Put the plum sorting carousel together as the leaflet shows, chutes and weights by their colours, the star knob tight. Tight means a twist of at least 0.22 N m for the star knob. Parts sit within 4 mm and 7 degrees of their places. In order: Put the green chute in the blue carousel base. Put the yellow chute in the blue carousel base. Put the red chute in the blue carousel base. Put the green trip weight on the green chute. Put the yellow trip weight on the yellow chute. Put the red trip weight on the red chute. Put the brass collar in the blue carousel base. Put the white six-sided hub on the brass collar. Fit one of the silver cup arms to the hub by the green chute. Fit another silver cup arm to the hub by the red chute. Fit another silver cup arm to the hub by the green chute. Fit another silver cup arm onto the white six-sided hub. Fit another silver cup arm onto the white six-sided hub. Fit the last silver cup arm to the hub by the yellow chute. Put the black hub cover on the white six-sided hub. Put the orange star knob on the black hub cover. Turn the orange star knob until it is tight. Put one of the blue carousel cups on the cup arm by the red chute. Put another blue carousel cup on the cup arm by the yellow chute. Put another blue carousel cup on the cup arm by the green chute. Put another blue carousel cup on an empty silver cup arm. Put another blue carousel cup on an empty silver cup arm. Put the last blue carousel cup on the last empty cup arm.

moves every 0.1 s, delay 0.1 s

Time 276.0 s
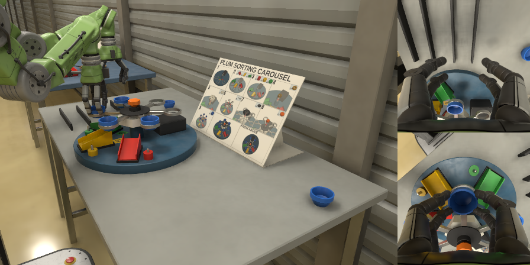C522 R411586516500600501496499600041t519469646i518526646m482525645r482472646e392546445 L408580585500600500585500553065t518541647i518460646m482460646r482541647e352537536

R499500498t500499500r500499500
Rt500498500i500502500m500502500r500499500
Rt500498500i500503500m500503500r500498500
R500500499t500494500i500508500m500508500r500493500
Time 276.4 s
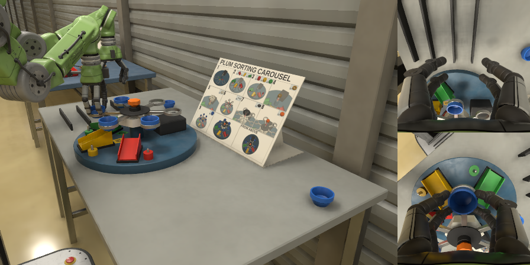C522 R411586516500600501496499600045t519467646i518528646m482527645r482470646e392546445 L408580585500600500585500553065t518541647i518460646m482460646r482541647e352537536

Rt500491501i500514501m500516501r500489500
Rt500493501m500518501r500491500
Ri500507501m500509501
R499498499i500501500m500502500
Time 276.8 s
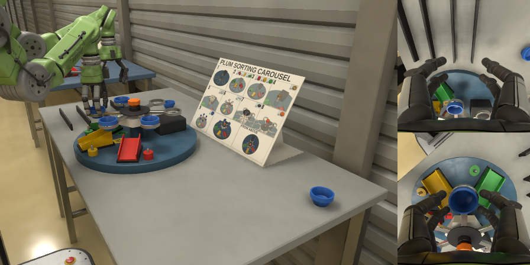C522 R411586516500600500496500600066t519459647i518541647m482542646r482460646e392546445 L408580585500600500585500553065t518541647i518460646m482460646r482541647e352537536

R500491498m500498500
R503483495
R514479484
R525480471
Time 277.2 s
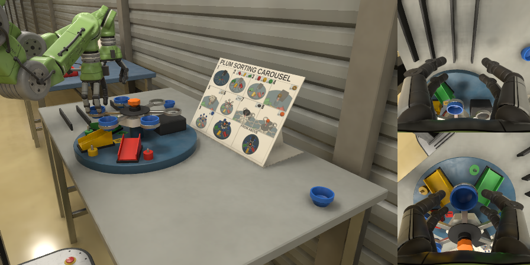C522 R412581515500600501496499600066t519459647i518541647m482541646r482459646e391543443 L408580586500600500585500553065t518541647i518460646m482460646r482541647e352537536

R536483458
R543486451
R544487450
R541489453
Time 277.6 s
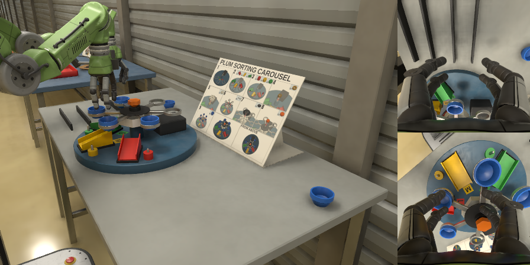C522 R428574498499600501496499600066t519459647i518541647m482541646r482459646e388537436 L408580585500600500585500553065t518541647i518460646m482460646r482541647e352537536

R531491464
R520495476
R509497488
hold
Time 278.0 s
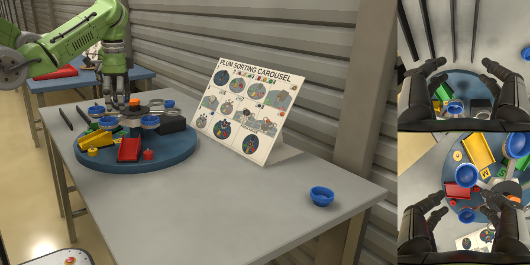C522 R440571485499600501496499600066t519459647i518541647m482541646r482459646e386534436 L408580585500600500585500553065t518541647i518460646m482460646r482541647e352537536

hold
hold
B503499500
B511495500
